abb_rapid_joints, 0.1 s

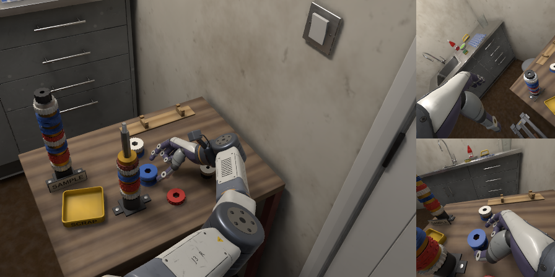R joints 47 47 -46 39 126 -62 -29, 635 -398 44, -7 75 -66, 100 10 0, 42, tips 15 8 124, 15 86 126, 6 44 70, -10 41 61, -21 39 56. L joints 101 11 -70 78 62 -97 60, 625 -8 417, 0 0 -100, -100 0 0, 96, tips 15 12 123, 21 -106 124, 4 -106 125, -13 -107 122, -28 -104 102. Torso joints 651. Base. Camera -76 -297 828, 69 -23 -68, -25 -97 7
T_ROB_R: MoveAbsJ [46.8,46.8,-45.5,38.8,126.5,-62.0,-29.4], vmax, fine, tool0;
T_ROB_R: g_MoveTo 42.1;
T_ROB_R: Set_thumb [15.2,7.8,124.5];
T_ROB_R: Set_index [15.3,85.7,125.5];
T_ROB_R: Set_middle [6.3,44.0,70.4];
T_ROB_R: Set_ring [-9.8,41.3,61.5];
T_ROB_R: Set_little [-21.2,39.4,56.0];
T_ROB_L: MoveAbsJ [101.0,11.4,-70.1,77.7,61.9,-97.3,59.9], vmax, fine, tool0;
T_ROB_L: g_MoveTo 96.0;
T_ROB_L: Set_thumb [15.1,12.0,123.1];
T_ROB_L: Set_index [21.1,-105.7,124.2];
T_ROB_L: Set_middle [4.0,-106.2,125.3];
T_ROB_L: Set_ring [-12.5,-106.9,121.5];
T_ROB_L: Set_little [-28.1,-104.4,102.2];
Set_torso [650.5];
Set_base [0.0,0.0,0.0];

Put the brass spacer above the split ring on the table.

T_ROB_R: MoveAbsJ [46.1,52.3,-45.6,48.0,124.7,-60.0,-24.0], vmax, fine, tool0;
T_ROB_R: g_MoveTo 35.1;
T_ROB_R: Set_thumb [15.2,12.6,124.5];
T_ROB_R: Set_index [15.1,80.8,125.5];
T_ROB_R: Set_middle [6.3,43.2,73.7];
T_ROB_R: Set_ring [-9.8,40.4,66.4];
T_ROB_R: Set_little [-21.2,39.5,59.7];
T_ROB_L: MoveAbsJ [101.0,11.5,-70.1,77.8,61.9,-97.4,60.0], vmax, fine, tool0;
Set_base [-0.1,-0.1,0.0];
